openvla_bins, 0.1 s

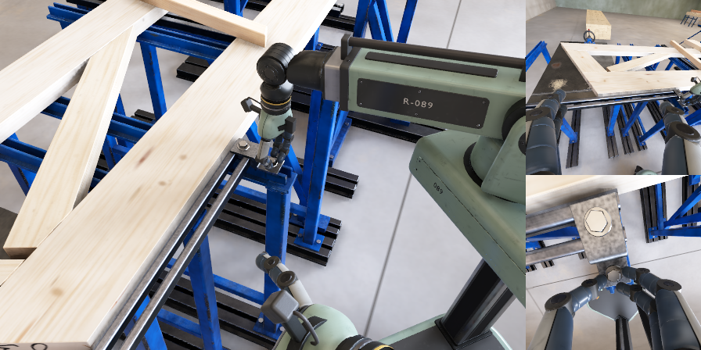R 23 -36 1021, -1 68 73, 55 -60 57, 16, tips 0 -18 145, 12 20 147, -12 11 144. L -39 142 463, -71 -7 71, 58 -63 52, 126, tips 0 75 145, 12 -74 147, -12 -74 147. Camera 782, 1 -68 -73

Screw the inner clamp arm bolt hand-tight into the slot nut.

128 127 129 129 109 108 36 128 127 128 128 128 128 128 129 128 128 128 128 128 128 128 255 128 128 128 128 128 128 128 128 128
